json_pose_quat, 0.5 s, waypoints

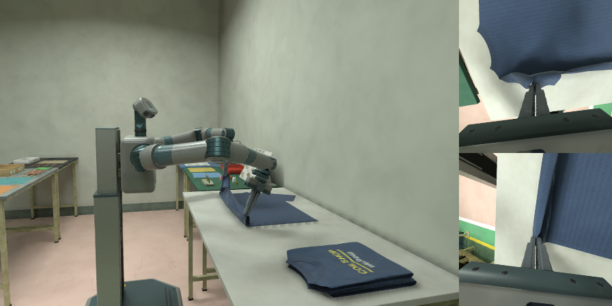R 557 -376 72, -40 0 -92, 92 0 -40, 4. L 564 112 174, -7 0 -100, -3 -100 0, 4. Base. Camera 96 -1785 520, 25 96 -11, 97 -25 1
{"right": {"position": [0.557, -0.376, 0.072], "rotation": [0.145, -0.693, -0.691, 0.146], "gripper": 0.004}, "left": {"position": [0.564, 0.112, 0.174], "rotation": [0.000, -0.999, 0.014, 0.035], "gripper": 0.004}, "base": [0.000, 0.000, 0.000]}

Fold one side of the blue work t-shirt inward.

{"right": {"position": [0.583, -0.375, 0.064], "rotation": [0.210, -0.677, -0.674, 0.210], "gripper": 0.000}, "left": {"position": [0.649, 0.111, 0.141], "rotation": [0.010, -0.989, 0.130, 0.069], "gripper": 0.006}}
